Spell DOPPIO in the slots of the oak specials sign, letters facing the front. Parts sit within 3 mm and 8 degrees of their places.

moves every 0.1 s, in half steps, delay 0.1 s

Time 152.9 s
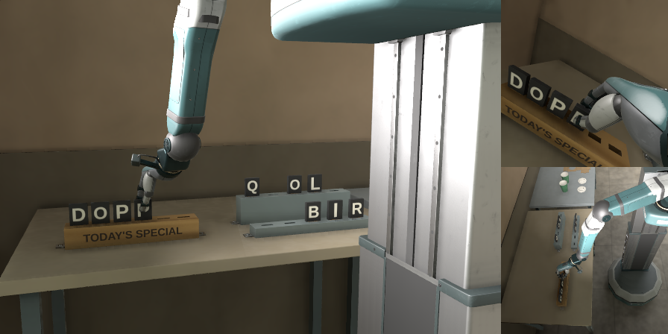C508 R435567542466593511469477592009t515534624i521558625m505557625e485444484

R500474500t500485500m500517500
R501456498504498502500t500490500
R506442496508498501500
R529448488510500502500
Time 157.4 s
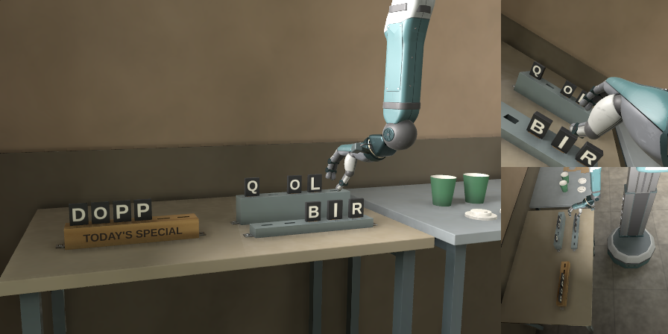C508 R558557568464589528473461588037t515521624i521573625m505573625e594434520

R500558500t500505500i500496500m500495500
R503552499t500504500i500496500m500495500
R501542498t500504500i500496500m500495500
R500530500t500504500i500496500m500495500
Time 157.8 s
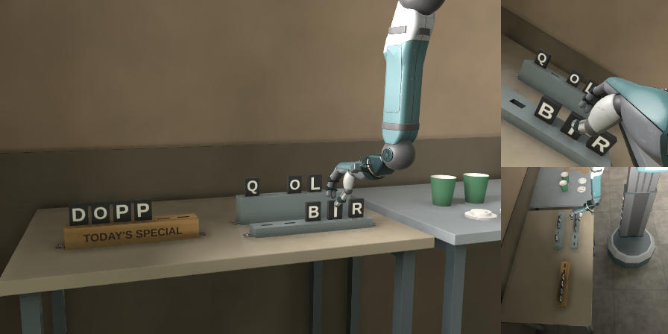C508 R558569568464589528473461588026t515527624i521568625m505567625e594445520

R500520500t500504500i500496500m500495500
R502510501t500504500i500496500m500495500
Rt500504500i500496500m500495500
Rt500504500i500496500m500495500
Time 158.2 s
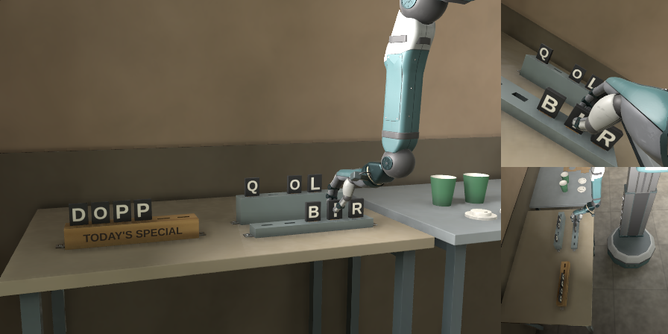C508 R558573568464589528473461588015t515532624i521564625m505561625e594450519

Rt500505500i500496500m500495500
Rt500505500i500496500m500495500
Rt499500500i500495500m499500500
Rt500504499i500499500m500498499
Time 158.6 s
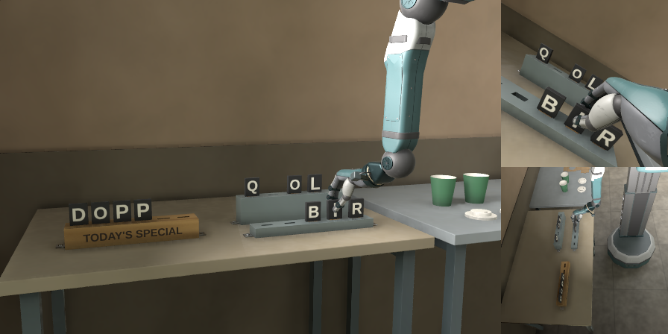C508 R558572568464589528473461588009t515534625i521560626m504557626e594450519

Rt501511496i500496498m500496498
R500500500t501517494i499493497m500494497
R500492500t501517494i499491497
R500480500i499491497m500493497
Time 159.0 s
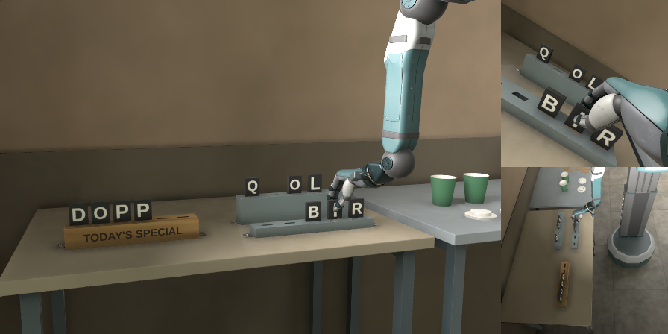C508 R558573568464589528473461588006t515536624i521559625m504557626e594450519

R499460502
R499444502
R500428500503500503500
R498418499504502506500
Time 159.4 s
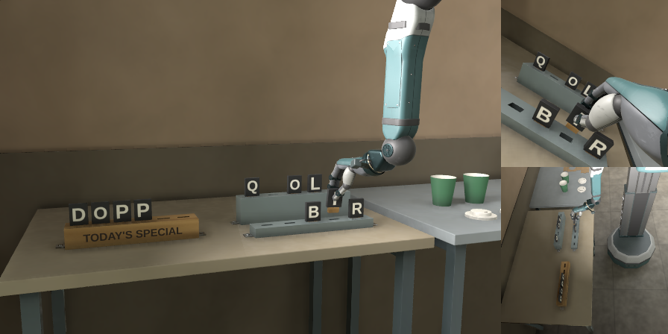C508 R558563568464589529473461588005t515537624i520558625m504556625e594443520

R488418503505502509500
R475428509504500511500
R454454517504498511500
R440480522505496509500
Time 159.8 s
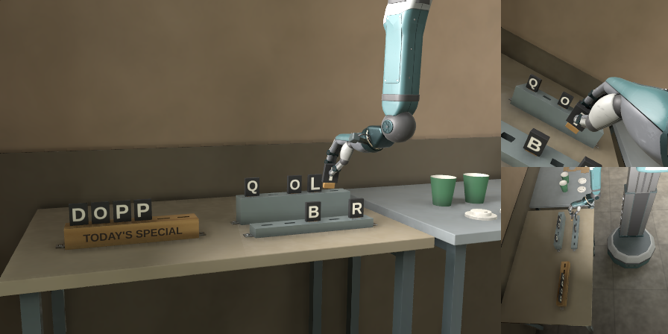C508 R554547569458585532476456587005t516537624i520558625m503556625e593429520

R444496519503496508500
R460498513502496505500
R480498507
hold
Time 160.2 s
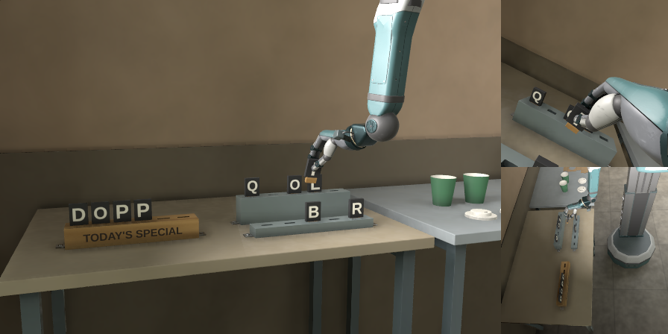C508 R544546573453582532476453585005t516537624i520558625m503556625e590431518

R498500499
hold
R500500500
hold
B503500500
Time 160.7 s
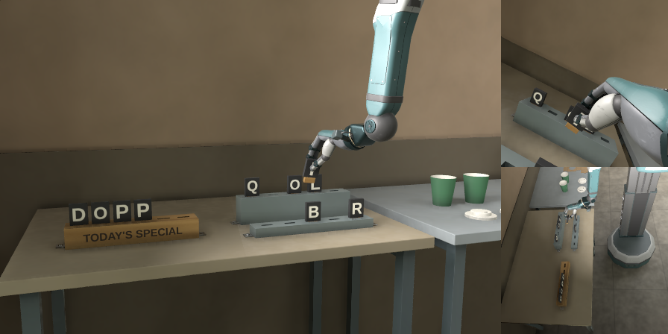C508 R544546573453582532475453585005t516537624i520558625m503556625e589431517

B510500500
Rt500515495 B520500500
B531500500
B542500500
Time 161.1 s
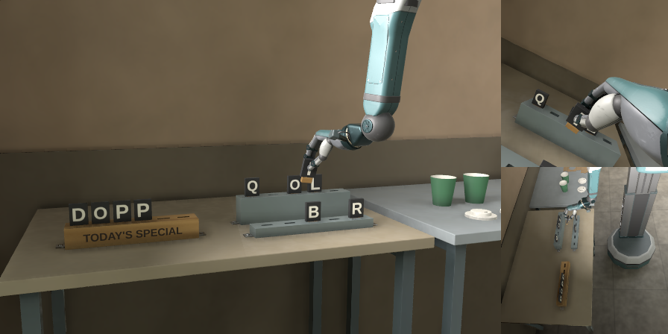C508 R540546572453582532476453585005t515537624i520558625m503556625e586431516

B551500500
B558500500
B563500500
B567500500
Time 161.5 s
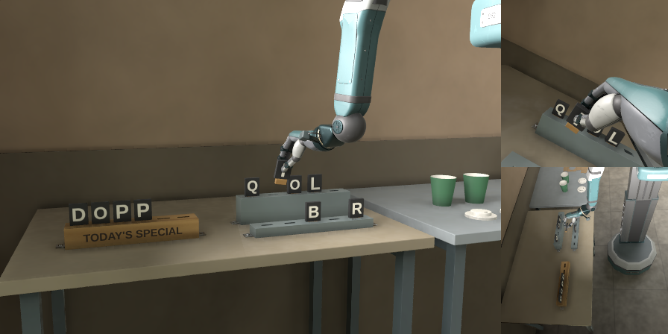C508 R521546566453582532476453585005t515537624i520558625m503556625e566431510

B570500500
B570500500
B568500500
B564500500
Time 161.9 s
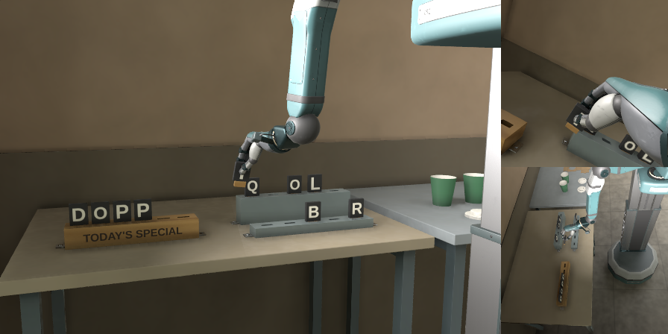C508 R493546558453582532475453585005t515537624i520558625m503556625e539431502

B559500500
Rt499515495i500491497 B551500500
B543500500
B534500500
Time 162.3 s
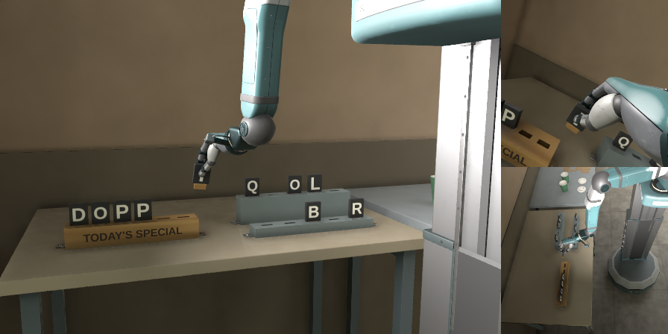C508 R469546550453582532475453585005t515537624i520558625m503556625e515431494

B524500500
B512500500
hold
hold
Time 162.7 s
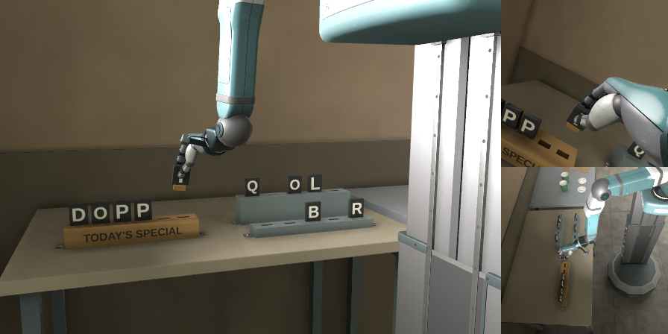C508 R459546547454583532475453585005t515536624i521557625m503556625e505431491

hold
hold
hold
hold
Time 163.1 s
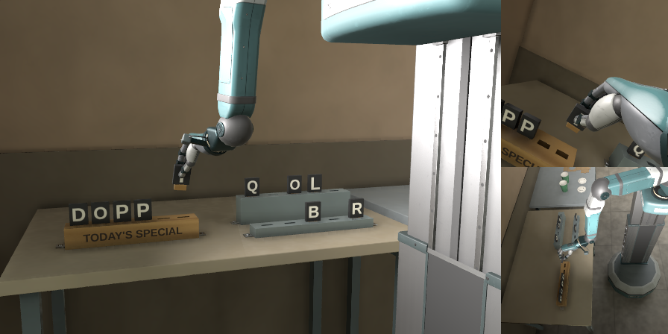C508 R459546547453582532475453585005t515536624i521557625m503556625e505431491

R498500499
R482504492500496500500
R461510485498492499500
R451532483498490499500
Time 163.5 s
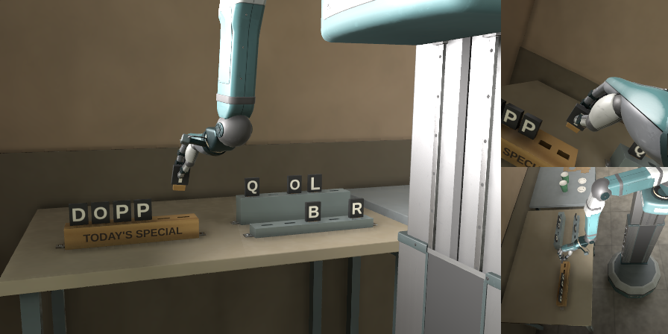C508 R458546546453582531475453585005t515536624i521557625m503556625e504431491

R451554481498492499500
R469562487498494499500
R487556494
R500536500
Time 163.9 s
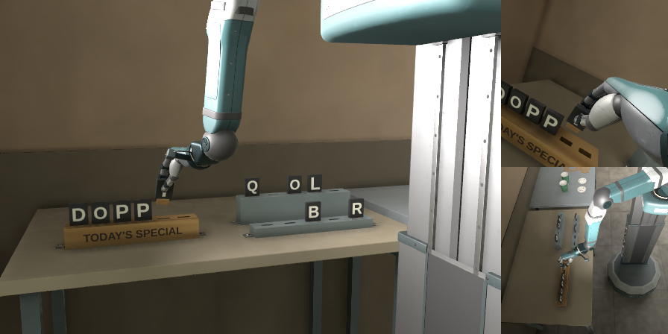C508 R449556543452583528470455584005t515536624i521557625m503556625e500441488

R503518499
hold
hold
hold
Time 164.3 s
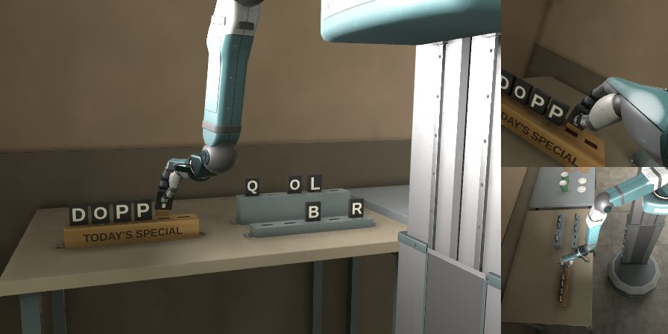C508 R449561543452583527469455584005t515536624i521557625m503556625e501446487

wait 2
R499504502502500501500
R500508500
R506510496
R511512496499500497500
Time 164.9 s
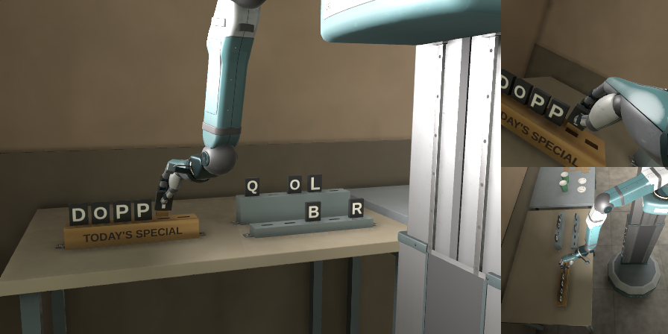C508 R449562543452583528470454583005t515536624i521557625m503556625e501447487

R504510502491500492500
R496504509483500488500
R493500510484502491500
R495500507490500493500
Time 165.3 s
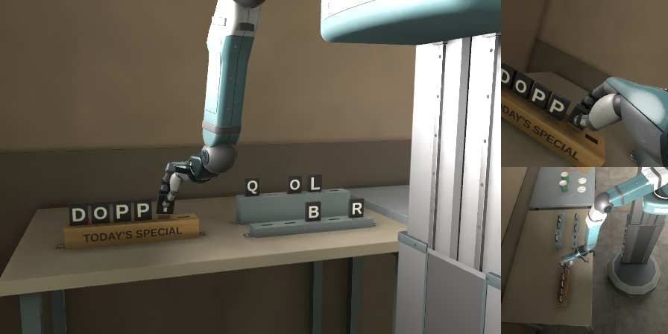C508 R449564543456587523468460586005t514536624i521557625m503556625e501446487

hold
hold
R500500500500500500500
hold
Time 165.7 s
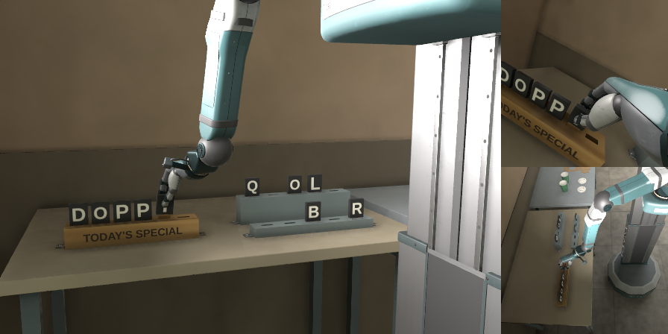C508 R449564544458589519467465588005t514536624i521557625m503556625e501444488

R499502502498500499500
R495504507489502495500
R491508511480504491500
R490510513479502489500
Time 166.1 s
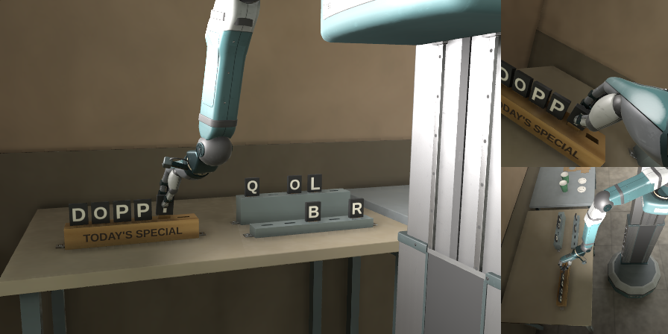C508 R448564544460590517467468589005t514536624i521557625m504555625e501444488

R492510509483500488500
hold
hold
R500500500500500500500
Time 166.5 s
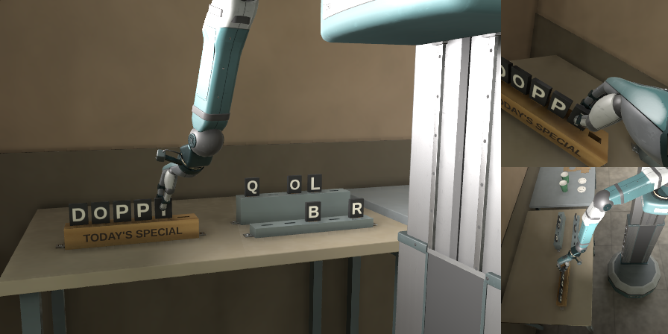C508 R447566546466594507466481592005t514536624i521557625m503556625e501443488

hold
Rt501512496i500494498m501496498
Rt500504499i500498499m500499499
Rt500499500i500501500m500501500
Rt500497500i500503500m500503500
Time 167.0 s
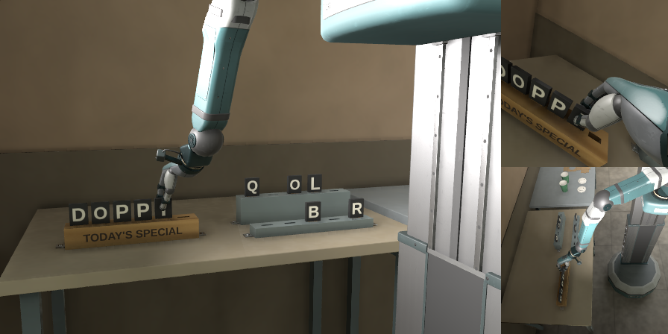C508 R447566546466594506466482592006t515535625i521557625m504556625e501443488

R500496500t500495500i500505500m500505500
R500484500t500486499i500515500m500515500
R500468500t500489499i500511500m500513500
R500446500504498502500t500493500
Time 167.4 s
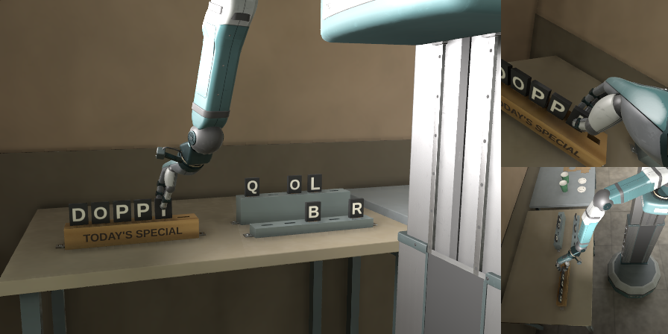C508 R447564546466594507466481592026t515526624i521568625m504566625e501442488

R504430506510498502500
R511432531515500504500t501500500
R519448558519504506500
R524472580521506507500
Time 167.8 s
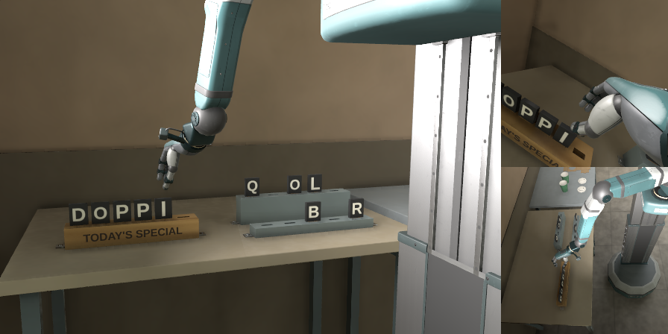C508 R449551551464592514467473590034t515522624i521571625m504572625e501431489

R528490588522508505500
R524500576518506503500
R519500556514504502500
R513500532508502501500
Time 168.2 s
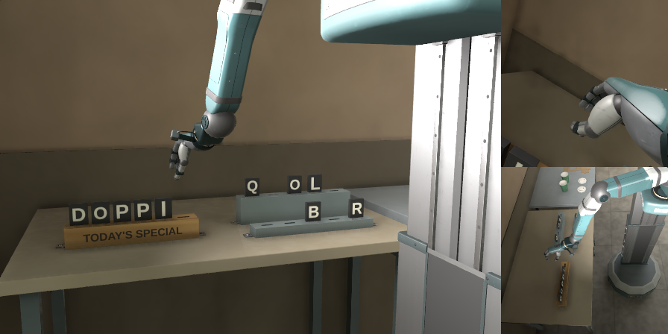C508 R453548567462588528472460587033t515523624i521571625m504572625e507436493

hold
hold
hold
B497500500
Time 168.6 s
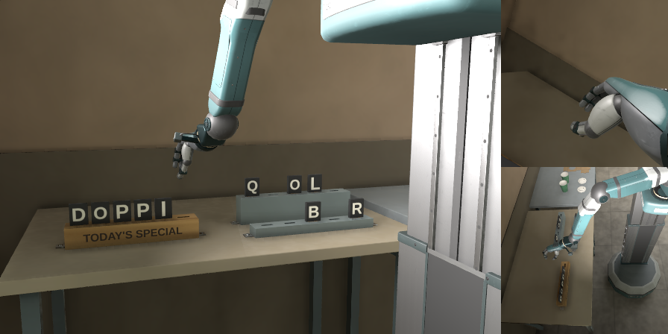C508 R454549570462587531472458586033t515523624i521571625m504572625e508439493

B490500500
B479500500
B467500500
B456500500
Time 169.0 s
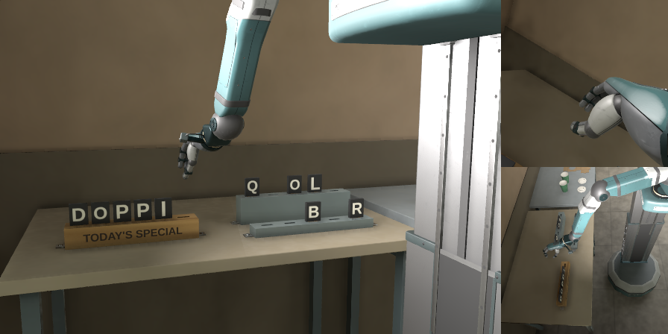C508 R459549572462587531472458586033t515523624i521571625m504572625e512439495

B447500500
B441500500
B435500500
B432500500
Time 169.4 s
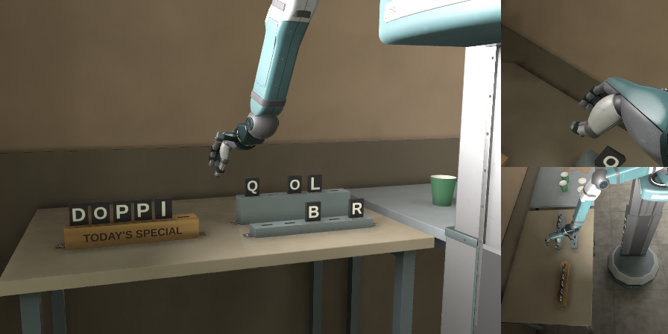C508 R481549578462587531472458586033t515523624i521571625m504572625e532439501

B431500500
B432500501
B435500501
B440500500
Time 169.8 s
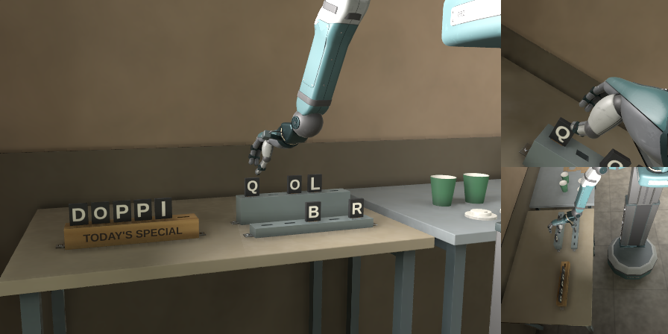C508 R509549587462587530472458586033t515523624i521571625m504572625e559439509

B448500500
B456500500
R496500498500500500500 B466500500
B477500500
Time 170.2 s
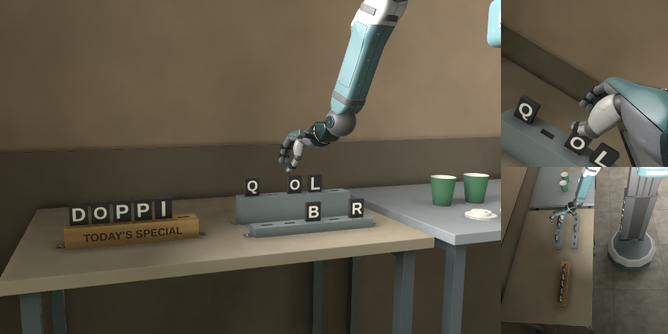C508 R529549593462587530472458586033t515523624i521571625m504572625e581439516

B489500500
hold
hold
hold
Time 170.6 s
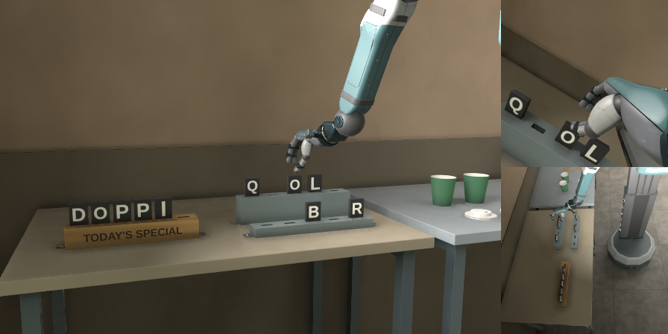C508 R533549594462587530472458586033t515523624i521571625m504572625e587439518

hold
hold
R500500500
hold
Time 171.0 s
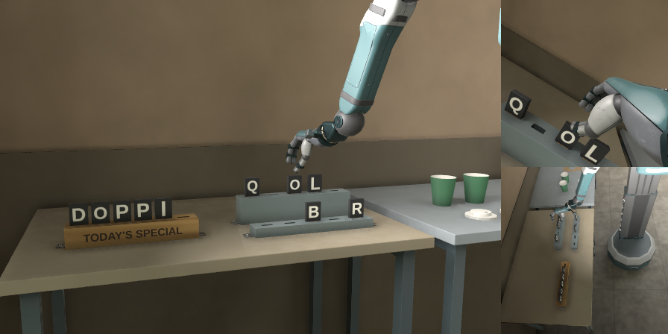C508 R533549594462587530472458586033t515523624i521571625m504572625e587439518

hold
R502520501t500501500i500499500m500498500
R502540501t500504500i500497500m500495500
R501548498
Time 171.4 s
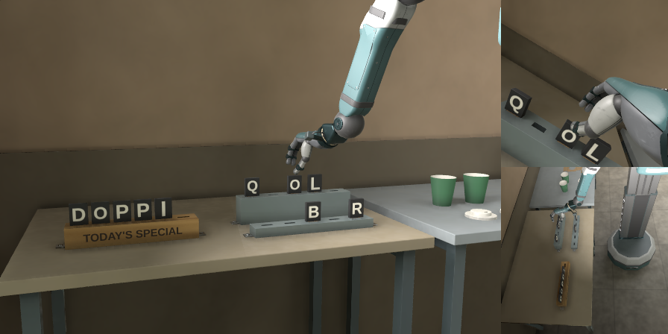C508 R533551594462587530472458586032t515523624i521570625m504571625e587440518

R501540498t500504500i500497500m500495500
R503532499t500503500i500497500m500495500
R502522501t500503500i500497500m500495500
R500512500t500503500i500497500m500495500
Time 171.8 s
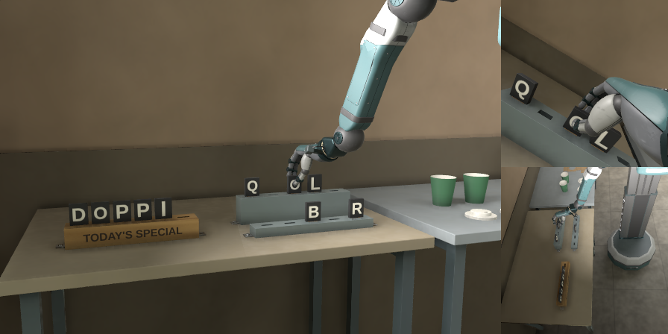C508 R533559594462587530473458586022t515528624i521566625m504564625e587449517

Rt500503500i500497500m500495500
Rt500503500i500497500m500495500
Rt500503500i500497500m500495500
Rt499498500i500497500m500495500
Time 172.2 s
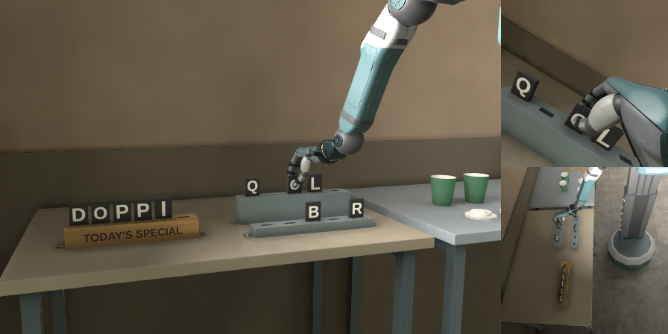C508 R533560594462587530473458586014t516531624i521563625m504558625e588451516

Ri500497501m500495500
Rt500499500i500501500
Rt500507499i500498499m501499499
Rt501514497i500494498m501497498
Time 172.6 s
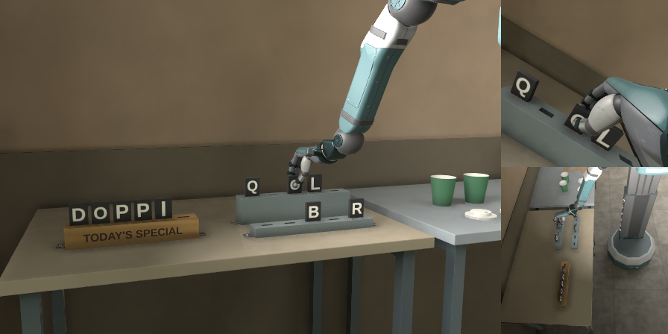C508 R533560594462587531473458586012t515530624i521561625m504553626e588451516

Rt501517495i500491497m501495497
Rt501513496m500493497
Rt501513496m500492496
hold
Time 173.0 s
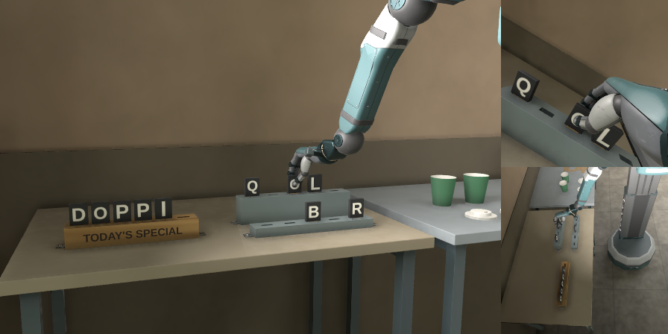C508 R533560594462587530472458586006t516534624i521557624m504554625e588451516

hold
R500488500
R500474500
R500454500
R501440492
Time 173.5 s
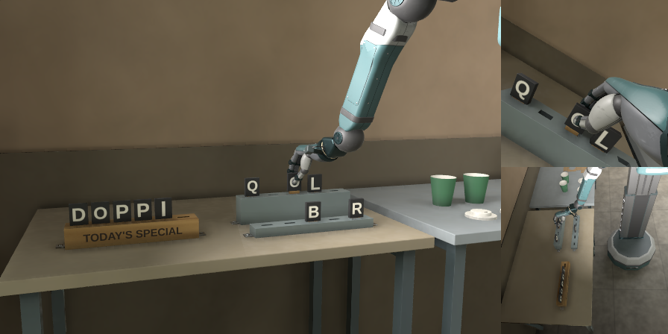C508 R533558594462587530472458586006t516534624i521557624m504554625e587448517

R505444463502500505500
R509458432502498510500
R511480413503498512500
R511494413503498512500
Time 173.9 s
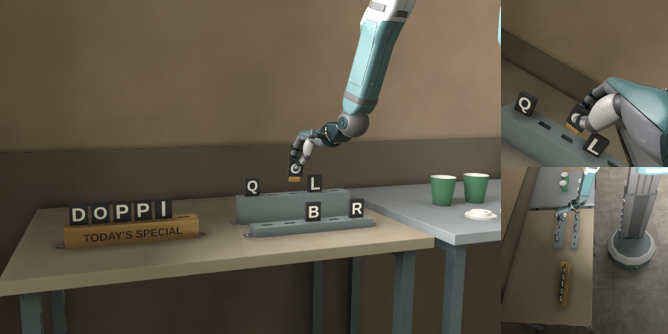C508 R534547587459586531474456586005t516534624i521557624m504553625e586435517

R507502427502496510500
R504504450
R501504472501498503500
R500502489499500502500
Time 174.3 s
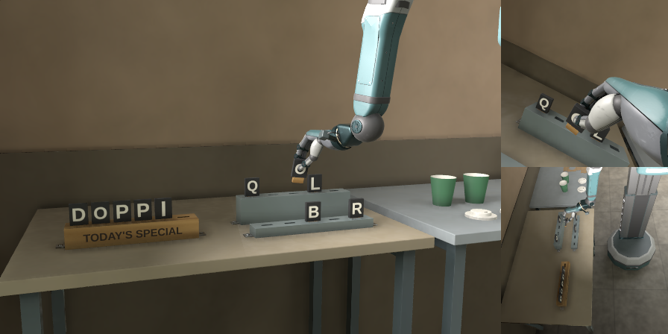C508 R536546572453582532475452584005t516534624i521557624m504553625e583432515

hold
hold
B501500500
B507500500
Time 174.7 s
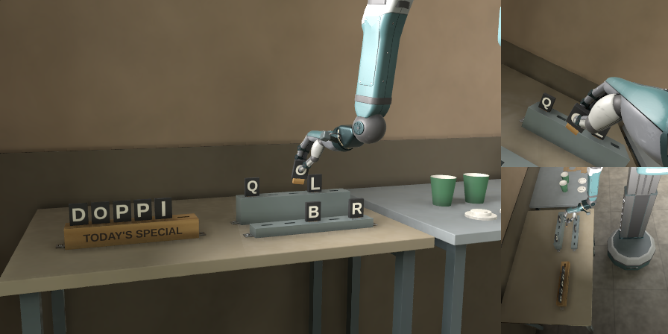C508 R536546571452582532475452584005t516534624i521557624m504553625e583432515

Rt500514495i499494498 B520500500
R496500498 B535500500
B547500500
B556500500
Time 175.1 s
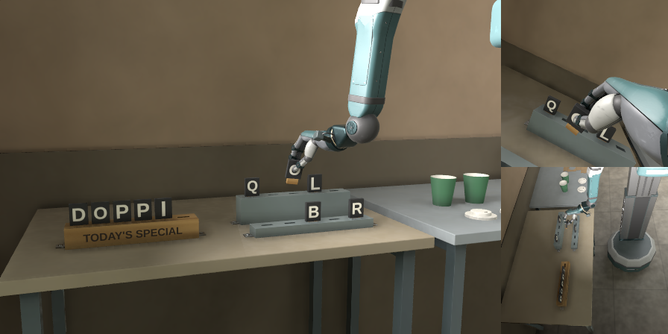C508 R529546569452582532476453585005t516535624i521557624m504553625e575432513

B562500500
B563500500
B561500500
Rt499513496i500494498m500494498 B554500500
